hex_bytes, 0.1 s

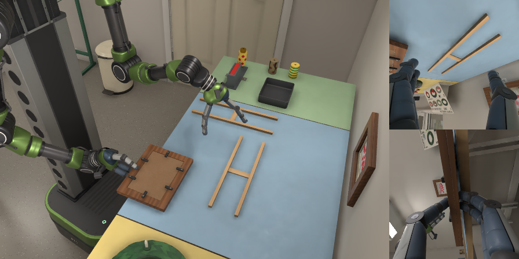R -213 946 776, 91 0 -41, 2 100 4, 12, tips 0 -14 144, 12 14 146, -12 15 146. L 105 834 887, 27 80 -54, 96 -17 23, 126, tips 0 75 145, 12 -74 146, -12 -74 147. Base. Camera 1722, 0 69 72, 100 0 0

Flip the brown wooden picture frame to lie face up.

7F17BA80380A7FD888FFF800800800800800800800800800800800800800800800000800800800800800800800800800800800800
